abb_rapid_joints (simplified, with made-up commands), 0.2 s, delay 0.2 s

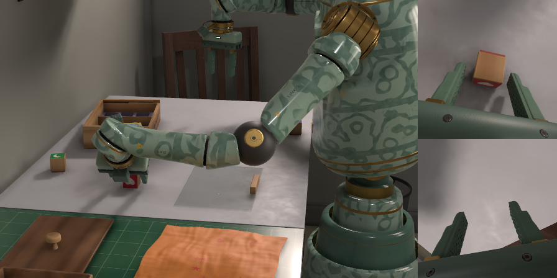R joints 84 64 -73 118 124 -117 21, 440 -300 148, 0 0 -100, 94 -34 0, 58. L joints 47 31 -15 62 115 -113 -49, 571 276 27, 6 -71 -71, -100 -7 -2, 57. Torso joints 273. Base. Camera 138 1732 650, 16 -93 -33, -99 -16 0
T_ROB_R: MoveAbsJ [83.8,64.2,-73.0,118.1,123.5,-116.6,21.4], v10, fine, tool0;
T_ROB_R: g_MoveTo 57.9;
T_ROB_L: MoveAbsJ [47.1,30.7,-14.9,62.2,115.5,-112.6,-48.9], v10, fine, tool0;
T_ROB_L: g_MoveTo 57.5;
Set_torso [272.6];
Set_base [0.0,0.0,0.0];

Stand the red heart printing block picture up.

T_ROB_L: MoveAbsJ [47.1,30.7,-14.9,62.2,115.4,-112.6,-48.9], v10, fine, tool0;
T_ROB_L: g_MoveTo 24.5;
Set_base [0.1,0.1,0.0];
